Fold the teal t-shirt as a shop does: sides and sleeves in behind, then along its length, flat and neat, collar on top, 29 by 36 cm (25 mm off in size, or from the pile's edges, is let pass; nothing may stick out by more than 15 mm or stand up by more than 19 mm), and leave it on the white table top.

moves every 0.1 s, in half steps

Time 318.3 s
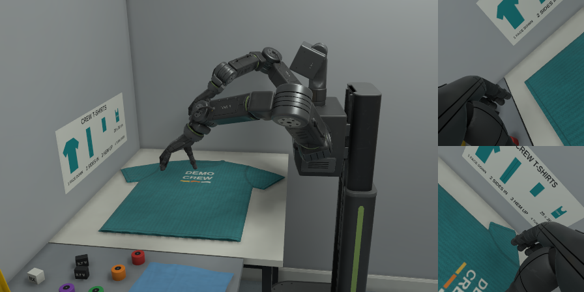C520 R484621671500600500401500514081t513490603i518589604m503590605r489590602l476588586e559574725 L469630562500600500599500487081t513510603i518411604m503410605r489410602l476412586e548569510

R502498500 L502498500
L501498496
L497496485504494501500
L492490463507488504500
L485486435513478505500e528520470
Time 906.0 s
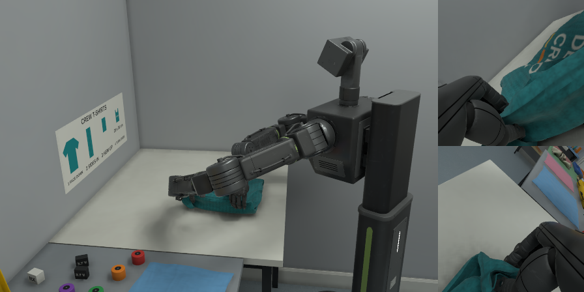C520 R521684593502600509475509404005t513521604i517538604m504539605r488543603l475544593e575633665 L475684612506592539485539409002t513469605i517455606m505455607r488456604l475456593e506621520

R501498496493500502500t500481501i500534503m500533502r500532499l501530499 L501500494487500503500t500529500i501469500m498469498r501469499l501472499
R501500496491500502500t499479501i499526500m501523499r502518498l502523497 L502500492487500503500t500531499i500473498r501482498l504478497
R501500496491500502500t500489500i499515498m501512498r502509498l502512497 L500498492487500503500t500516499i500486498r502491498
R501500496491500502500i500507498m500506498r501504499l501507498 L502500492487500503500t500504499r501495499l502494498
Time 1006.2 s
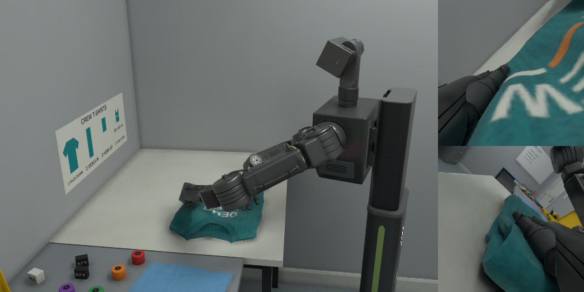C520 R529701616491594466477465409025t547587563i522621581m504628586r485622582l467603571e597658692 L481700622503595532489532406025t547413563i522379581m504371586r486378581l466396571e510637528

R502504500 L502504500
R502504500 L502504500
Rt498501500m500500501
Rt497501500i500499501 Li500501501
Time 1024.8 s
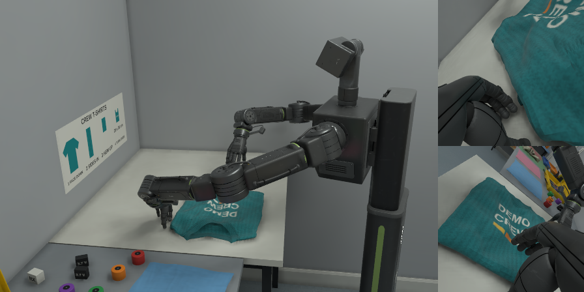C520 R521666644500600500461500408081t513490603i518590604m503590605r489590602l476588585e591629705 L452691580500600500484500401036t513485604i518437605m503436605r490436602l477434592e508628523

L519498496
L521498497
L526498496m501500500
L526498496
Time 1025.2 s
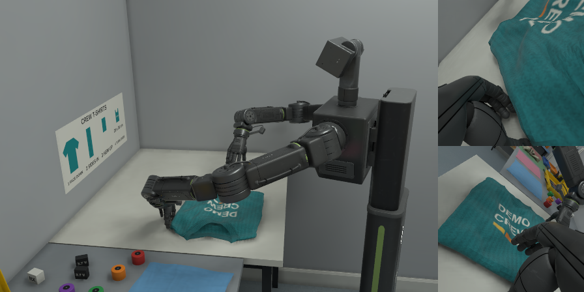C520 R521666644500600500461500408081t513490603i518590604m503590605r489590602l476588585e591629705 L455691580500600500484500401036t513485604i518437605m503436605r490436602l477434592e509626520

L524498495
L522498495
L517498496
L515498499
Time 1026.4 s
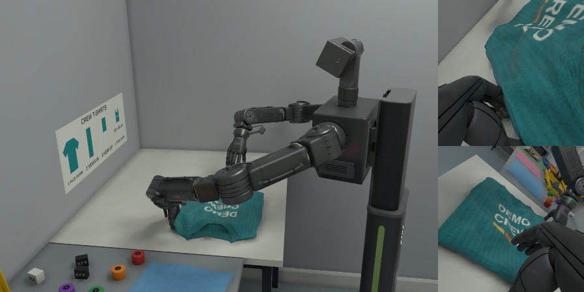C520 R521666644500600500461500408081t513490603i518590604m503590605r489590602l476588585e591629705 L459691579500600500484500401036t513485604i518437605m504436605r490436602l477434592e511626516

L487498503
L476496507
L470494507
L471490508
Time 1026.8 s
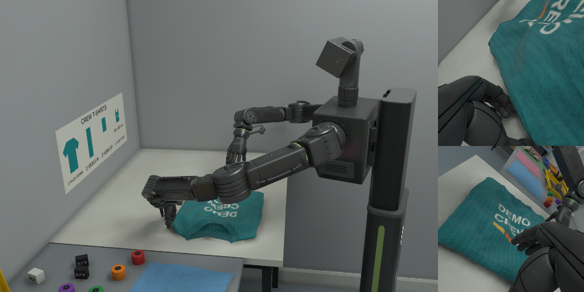C520 R521666644500600500461500408081t513490603i518590604m503590605r489590602l476588585e591629705 L455690580500600500484500401036t513485604i518437605m504436605r490436602l477434592e509626520

L476486505
L483476502
L488466499
L492454498
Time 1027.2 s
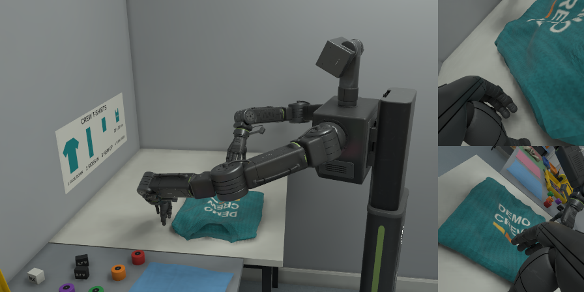C520 R521666644500600500461500408081t513490603i518590604m503590605r489590602l476588585e591629705 L452687580500600500484500401036t513485604i518437605m504436605r490436602l477434592e508626522

L493444494
L496440493
L498440493
L499448494
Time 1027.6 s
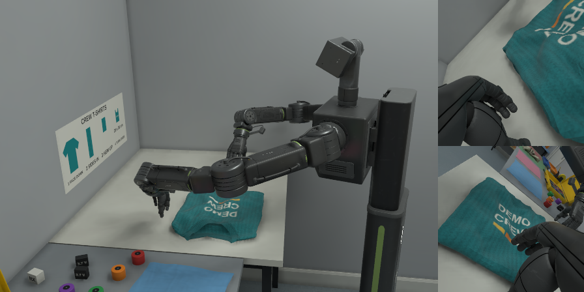C520 R521666644500600500461500408081t513490603i518590604m503590605r489590602l476588585e591629705 L451678579500600500484500401036t513485604i518437605m504436605r490436602l477434592e508623521

L501458494
L503472497
hold
hold
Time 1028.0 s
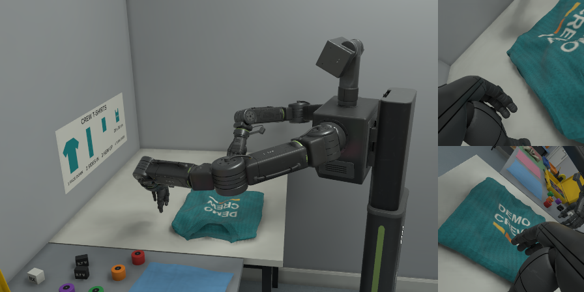C520 R521666644500600500461500408081t513490603i518590604m503590605r489590602l476588585e591629705 L450674578500600500484500401036t513485604i518437605m504436605r490436602l477434592e508621520

hold
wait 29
R503500503 L503498505 B500500501
R507500506500502500500 L502498511500502500500e494494515 B500500504
R509500513 L501498521500504500500 B500500508
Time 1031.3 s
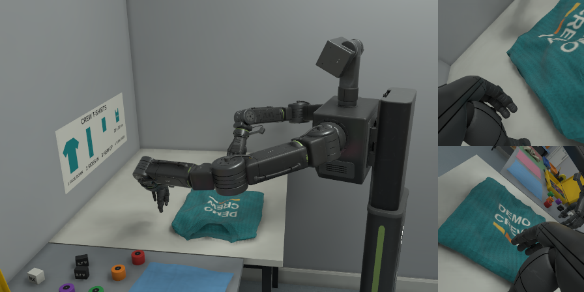C520 R521666644500600500461500408081t513490603i518590604m503590605r489590602l476588585e591629705 L450674578500600500484500401036t513485604i518437605m504436605r490436602l477434592e508620520

R514498518500506500500 L503498532500506500500 B500500511
R517498525500506500500 L502498542500506500500 B500500514
R522498530500508500500 L502498550500508500500 B500500517
R523498532500510500500 L502496558500510500500 B500500520
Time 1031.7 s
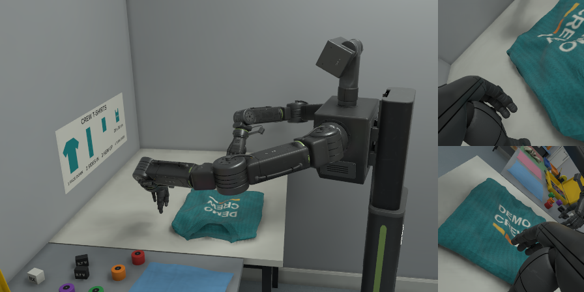C520 R520666644500600500462500407081t513490603i518590604m503590605r489590602l476588585e589629706 L451674577500600500485500401036t513485604i518437605m504436605r490436602l477434592e509620520

R527498535500512500500 L501498564500510500500 B500500521
R526498537500512500500 L503498566500510502500 B500500521
R528500540500512500500 L502498568500512502500 B500500521
R526500539500510500500 L503498566500512502500 B500500521
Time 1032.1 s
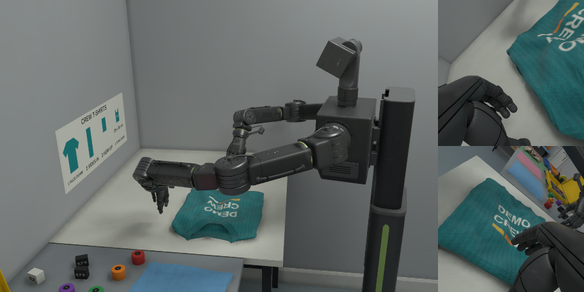C520 R520666643500600500462500408081t513490603i518590604m503590605r489590602l476588585e588629707 L450674576500600500485500401036t513485604i518437605m504436605r490436602l477434592e510621522

R525500535500510500500 L502498562500510500500 B500500519
R523500532500508500500 L503498556500508500500 B500500517
R520498527500508500500 L503498548500508500500 B500500514
R517498523500506500500 L503498538 B500500511
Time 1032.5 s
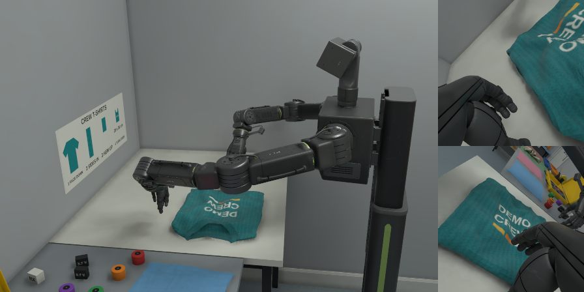C520 R520666644500600500462500407081t513490603i518590604m503590605r489590602l476588585e587628709 L451674577500600500485500401036t513485604i518437605m504436605r490436602l477434592e511622525

R513498515500506500500 L502498527500506500500 B500500507
L502498517 B500500504
L502498509
hold
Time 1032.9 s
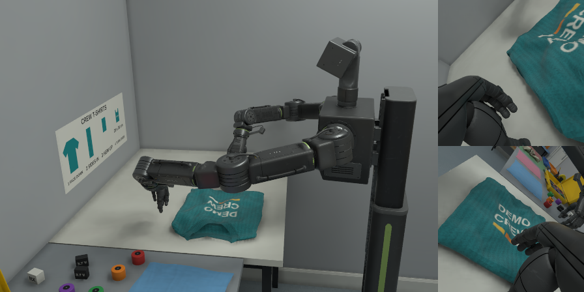C520 R521666644500600500461500408081t513490603i518590604m503590605r489590602l476588585e588628710 L450674578501600500484500401036t513485604i518437605m504436605r490436602l477434592e511622527

hold
hold
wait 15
R503498488t500509502i500491502m500496500r500495500l500497502 L503498497
R506498475500498500500t500515502i500485502m500490500r500489500l500492504 L503496495
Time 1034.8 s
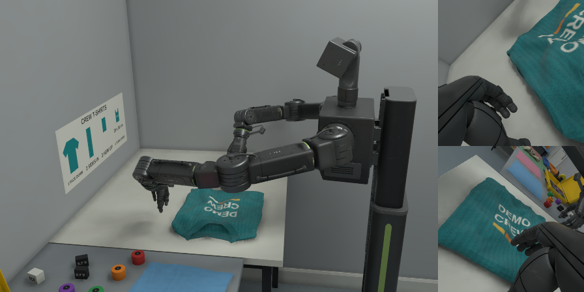C520 R521666643500600500461500408080t513494604i518585605m503587605r489588602l476587586e588628710 L450674578501600500484500401036t513485604i518437605m504436605r490436602l477434592e511622527

R508500457t500516501i500485501m500489500r500487500l501491505 L504496493
R508500440500496502500t500511500i500489500m500489500r500487500 L507496489500498500500
R510500422498496501500t500509500i500490500m500488500r500487500l500493503 L507496487
R511500410498494501500t500505500i500490500m500488500r500487500l500491502 L510496484
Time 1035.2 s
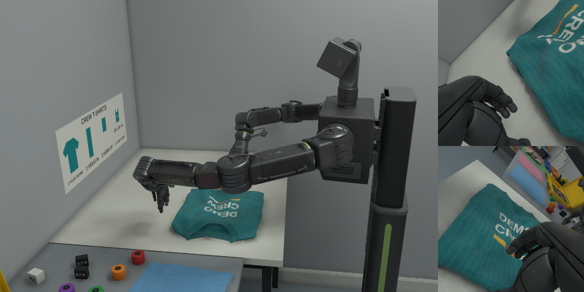C520 R522666634499600499463499407050t513509605i518569606m503573606r489571602l477577591e584629707 L451673576501600500485500401036t513485604i518437605m504436605r490436602l477434592e512622525

R511500402498494500500t500506500i500496500m500489500r500495500l500490501 L511496482500498500500
R510500398498494501500i500496500m500495500r500495500l500495500 L511496482
R510500398498494501500t500503500m500496500l500496500 L512496482500498500500
R508502399498494501500t500499500m500499500l500497500 L512496482
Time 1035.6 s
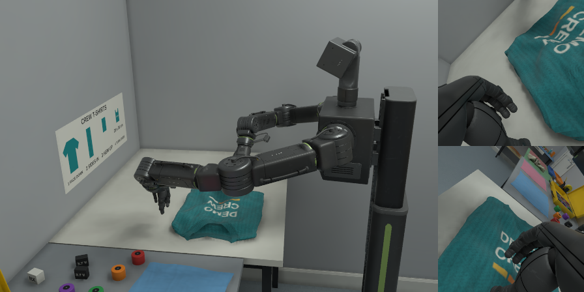C520 R524667618499600499466499406039t513513605i518564606m503565606r489564602l477569592e575632701 L452673574501600500486500401036t513485604i518437605m504436605r490436602l477434592e513621521

R508502399498492501500t500505499i500496499m500497499r500499500e440506449 L514496483500498500500
R505502401498492501500t500502500i500500499m500499500 L517496481500496500500
R503502400496494501500i500501500l500499500 L519496482
R503504402496494501500 L519496482
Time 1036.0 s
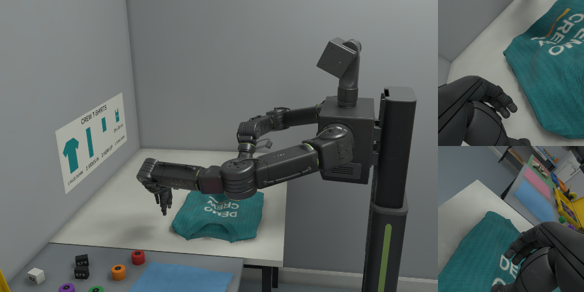C520 R525667602499600497470497405036t513515605i518563605m503563605r490564602l477566592e566633692 L455673571501600500487500401036t513485604i518437605m504436605r490436602l477434592e514621516

R501504402498494501500 L518496484500498500500
R501504403498494501500 L518498484
R499504403498494501500 L518498484500498500500
R496506404498494501500 L520498484
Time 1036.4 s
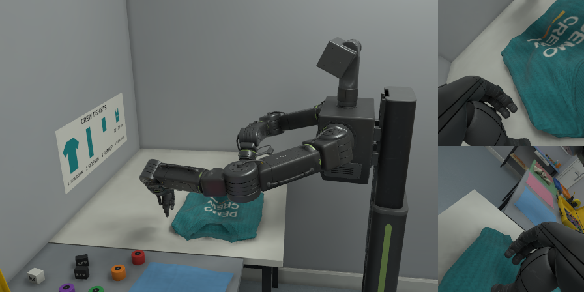C520 R524668588499600496473496404036t513515605i518564606m503563605r490564602l477566592e558635680 L457672568500600500488500401036t513485604i518437605m504436605r490436602l477434592e516621512

R494508404 L520500484500498500500
R492512405500496500500 L522504485
R492518405502498500500 L524510485
R491526407504498499500e468500410 L526514486
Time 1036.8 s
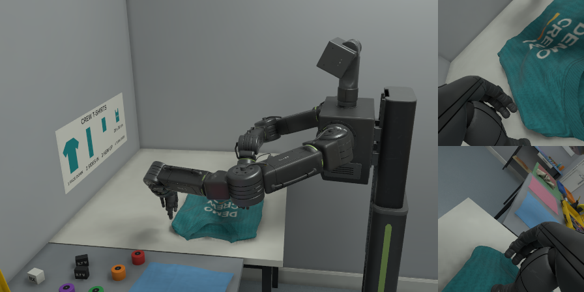C520 R523670571500600497475497403036t513515605i518564606m503563605r490564602l477566592e552636667 L460674565500600500489500401036t513485604i518437605m504436605r490436602l477434592e519622507

R494530414e471488417 L526518486
R493528426504500501500e475480426 L524518487
R493524443504500501500e482482440 L519516490
R496518458 L516512494
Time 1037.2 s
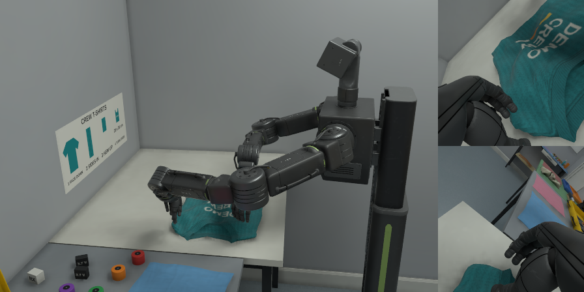C520 R522675559500600500475500403036t513515605i518564606m503563605r490564602l477566592e548634654 L463677563500600500489500401036t513485604i518437605m504436605r490436602l477434592e521622503

R498510475 L511506497
hold
hold
hold
R502500500
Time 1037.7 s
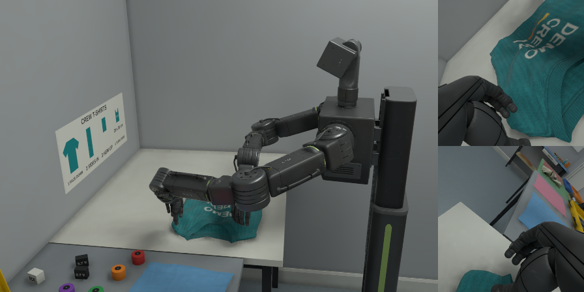C520 R522676556500600500475500403036t513515605i518564606m503563605r490564602l477566592e547633651 L464677563501600500489500401036t513485604i518437605m504436605r490436602l477434592e521623503

hold
L502500500
R502502499502500500500 L504502501501500502500
R501506496 L504504499
R502512492504500499500 L505508497502500500500
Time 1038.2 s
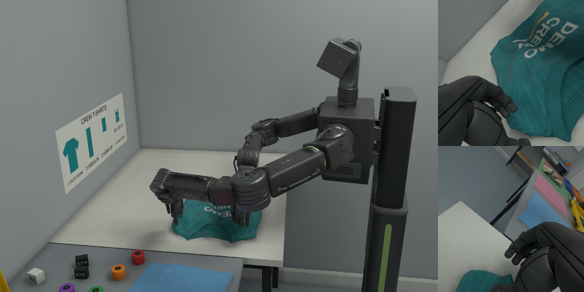C520 R521677556500600501475501403036t513515605i518564606m503563605r490564602l477566592e547633650 L464678563500600500489500401036t513485604i518437605m504436605r490436602l477434592e522623502

R501516488504500499500 L505512495
R502522484507500498500 L507518496504500499500
R500526484507500498500 L507522496
R501530486507500498500 L507526496504500499500
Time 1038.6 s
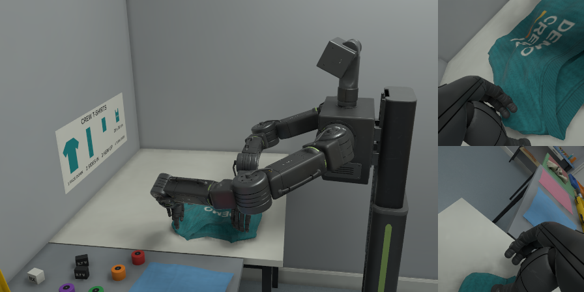C520 R521681553501600504475505403036t513515605i518564606m503563605r490564602l477566592e547634646 L465681562500600502489502401036t513485604i518437605m504436605r490436602l477434592e522624502

R501530488506500499500 L505528495504500499500
R501532494506500499500 L505530497
R503532497 L504530499502500500500
R502530500 L504530501e498508508
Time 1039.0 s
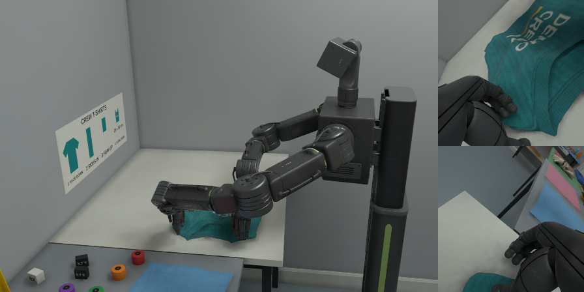C520 R521685552502600507476508403036t513515605i518564606m503563605r490564602l477566592e547636643 L465686561501600504489504401036t513485604i518437605m504436605r490436602l477434592e523627502

R502526500e508524492 L504526501
R502522500e510526494 L502522500
R502516500e510526494 L502516500
R502510500e507520496
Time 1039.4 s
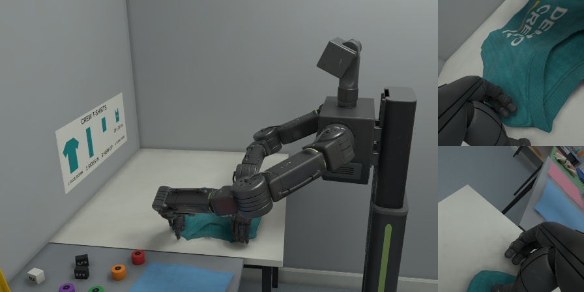C520 R521689552502600508476508403036t513515605i518564606m503563605r490564602l477566592e549639642 L465690561501600504489504401036t513485604i518437605m504436605r490436602l477434592e522628503

hold
hold
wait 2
Rt500501500i500499500m500499500 Lt500499500r500501500l500501500
R503498503t500506500i500494500m500495500r500494500l500494500 L503498505502500500500t500494500i500505500m500506500r500505500l500505500
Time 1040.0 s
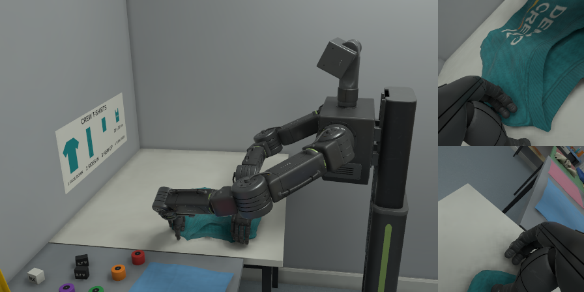C520 R521690552502600508476508403036t513515605i518564606m503563605r490564602l477566592e549641642 L465690561501600504489504401036t513485604i518437605m504436605r490436602l477434592e522628503

R504498507502500500500m500495500r500490500l500490500 L504498507t500493500m500510500
R506500510i500494500m500494500r500495500l500495500 L504498509504500501500t500495500i500505500m500505500r500505500l500505500
R506500510t500506500i500494500m500494500r500495500l500495500 L503498511t500496500i500505500m500505500r500506500l500505500
R504500509502500499500t500502500i500498500m500499500r500496500l500496500 L503498511504500499500t500496500i500505500m500503500l500505500
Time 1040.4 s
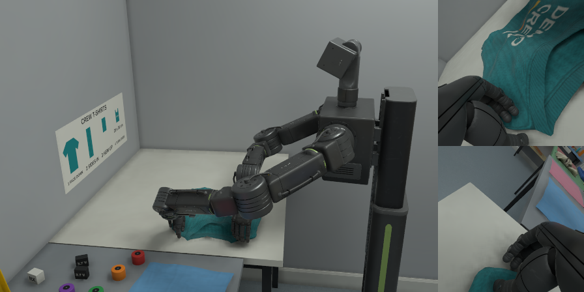C520 R522690553502600508476509403021t513522605i518556606m503556606r489556602l477557592e549641643 L465690563500600506489506401022t513478605i518443605m504444605r490444602l477441592e522629503

R504498509t500508498i500496499m500498499r500494500l500494500 L503498511t500498500i500501500m500501500r500506500l500506500
R504498509t500501500i500498500m500499500r500498500l500498500 L503498511t500493498i500503499m500502499r500505500l500506500
R504498509t500506498i500495499m500497499r500496500l500496500 L503498511502500500500t499500500i500501500m499500500r500501500l500502500
R504500507t501509497i500494498m500496499 L504498509502500500500t500495499i500503500m500502500r500503500l500503500
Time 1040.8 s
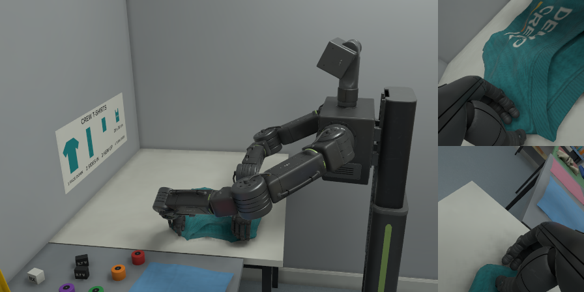C520 R522690555503600509476510404013t513527604i518552605m503554605r489551602l476552592e549641644 L466690564501600507489507401016t513474604i518446605m503446605r490448602l477447592e522629504

Rt501513496i499493498m500495499r500496500l500496500 Lt501492498i500505499m500503500l500502500
Rt500508498 Lt500499500i500501500m500501500r500500499l500499500
Rt500503500i500499500m500498500 Lt500503501i500498500m500499500r500496500l500496500
Rt500498501r500498500l501498500 Li500497501r500496500
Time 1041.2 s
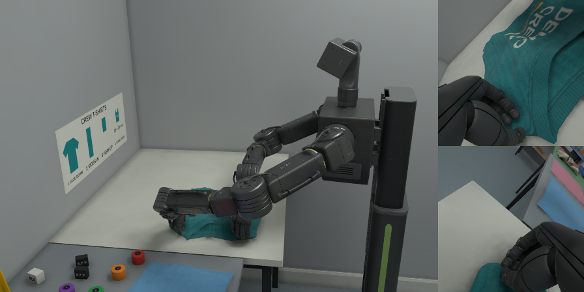C520 R522690555503600509476510403000t514536602i517547604m503550604r489548602l476549592e549641644 L466690565501600508489508401013t513473604i518447605m504447605r490447602l477445592e522629504

Rt500496502i500501501r500498500
Rt499495502i500501501r500498500l500498500
Ri500501501
Rm500500501r500498500l500499500
Rt500498501l500499500
hold
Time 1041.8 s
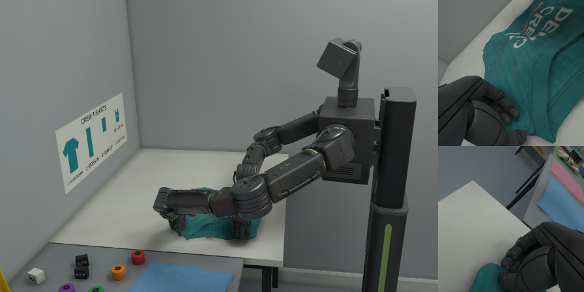C520 R522690555503600509476510403007t513530604i517549605m503550605r489545602l477547592e549641644 L466690565501600508489508401016t513474604i518446605m504446605r490446602l477444592e522629504

Rm500499500r500499500l500499500
Rl500499500
Lt500503500i500497500m500498500r500497500l500498500
R502494499t500496500i500503501m500503500r500504501l499504501 L502494499t500509500i500492500m500492500r500492500l500492500
R501490496t500490500i500510501m500510500r500513501l498512501 L503490497t500510500i500490500m500491500r500491500l500490500
R501488494t500486500i500514500m500512500r500517500l500516500 L501490494498500501500i500493500r500493500
